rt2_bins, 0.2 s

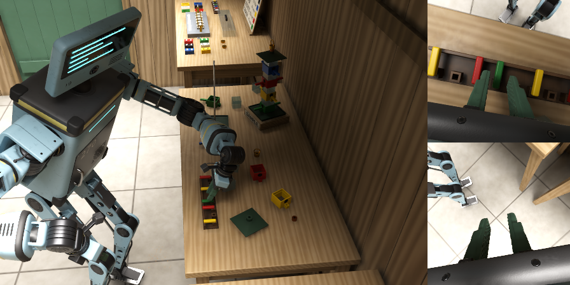R 351 -394 975, 5 44 -90, 99 -14 -1, 27. L 521 87 824, -37 -18 -91, -41 91 -1, 27. Base. Camera 928 -985 1968, -27 74 -61, 94 33 -1

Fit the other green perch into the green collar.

0 128 128 128 128 128 128 193 125 127 117 128 128 128 193 128 128 128
